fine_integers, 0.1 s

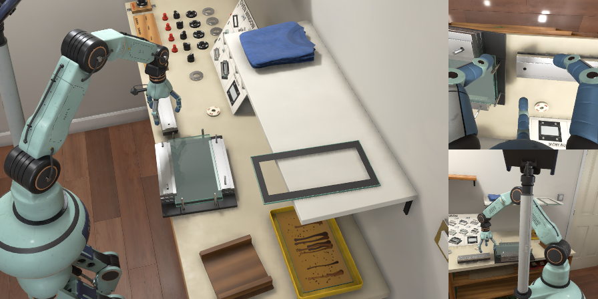R 392 345 121, -3 -6 -100, 45 89 -7, 97, tips 0 -56 147, 49 28 147, -49 29 147. Base. Camera 318 -1151 1491, 14 67 -73, 97 -23 -3
39186,34531,12118,-7335,-30408,1049,9703,0,-5632,14690,4918,2832,14680,-4872,2856,14702,0,0,0

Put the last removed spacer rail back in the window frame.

40066,39637,12054,-13941,-27856,848,9761,0,-5656,14690,4947,2849,14679,-4904,2870,14701,0,5,-1
